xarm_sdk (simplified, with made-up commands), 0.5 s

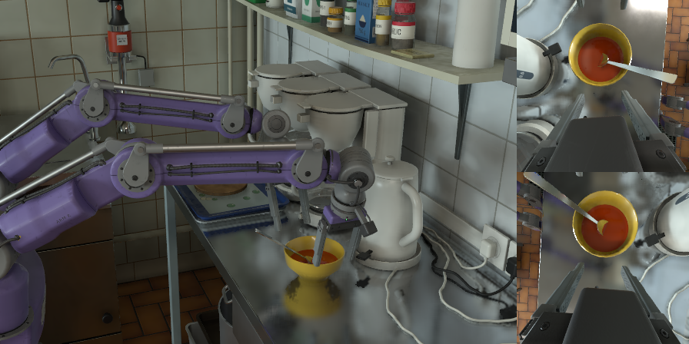R 633 -334 932, 0 28 -96, 100 0 0, 70. L 616 -150 932, 6 -34 -94, -99 -17 0, 70. Camera 36 -1442 1636, 33 87 -38, 94 -35 1
right.set_servo_cartesian([633.3, -334.3, 932.1, -179.8, -16.2, 89.8])
right.set_gripper_position(746)
left.set_servo_cartesian([616.1, -150.0, 931.9, -179.8, -20.0, -80.3])
left.set_gripper_position(743)

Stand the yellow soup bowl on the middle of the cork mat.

right.set_servo_cartesian([632.9, -328.2, 911.6, -179.9, -16.1, 90.0])
left.set_servo_cartesian([617.5, -155.1, 911.2, -179.8, -20.1, -80.3])
